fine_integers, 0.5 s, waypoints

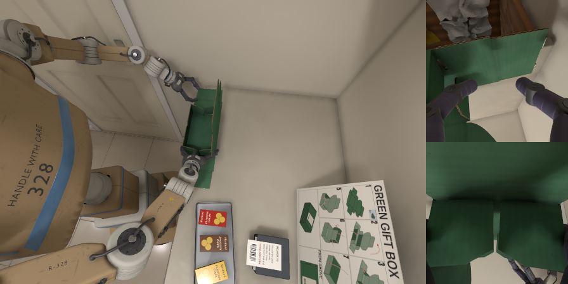R 436 112 873, 21 71 -67, -96 29 0, 126, tips 0 -80 142, 0 78 144. L 463 398 904, 64 -10 -76, 34 93 17, 44, tips 0 30 146, 0 -31 147. Base. Camera 475 -223 1670, 3 41 -91, 99 -16 -4
43620,11184,87311,-14319,19198,6368,12610,0,-7991,14212,0,7780,14362,46291,39849,90395,4987,23851,499,4432,0,3017,14581,0,-3075,14660,0,0,0

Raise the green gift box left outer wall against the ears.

43600,11203,87276,-14300,19193,6353,12610,0,-6681,14774,0,5983,14990,43434,41966,88106,1860,22823,-1214,4936,0,3221,14580,0,-3328,14668,0,-15,-4
